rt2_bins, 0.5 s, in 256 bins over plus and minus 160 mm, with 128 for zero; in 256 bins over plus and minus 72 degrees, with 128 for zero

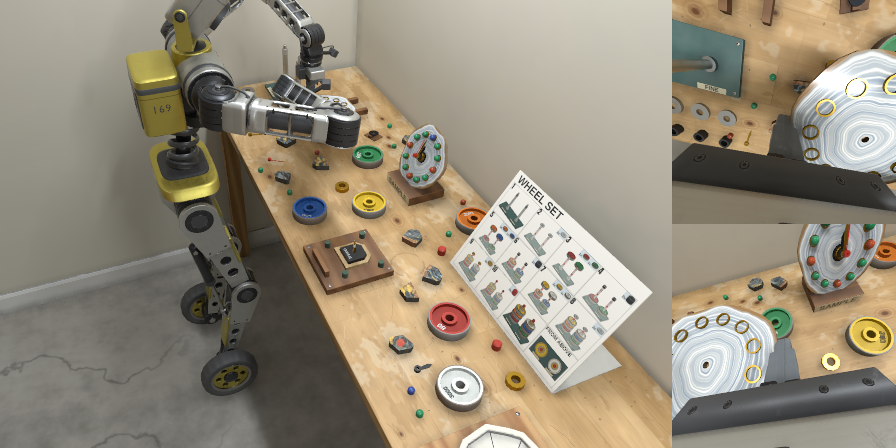R 414 -104 159, 71 -8 -70, -7 -100 5, 0. L 408 99 153, -1 6 -100, 2 -100 -6, 0. Base. Camera -176 -1456 1088, 30 68 -66, 92 -39 2

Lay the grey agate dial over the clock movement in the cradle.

0 128 128 128 128 128 127 253 128 128 128 128 128 128 255 46 128 128
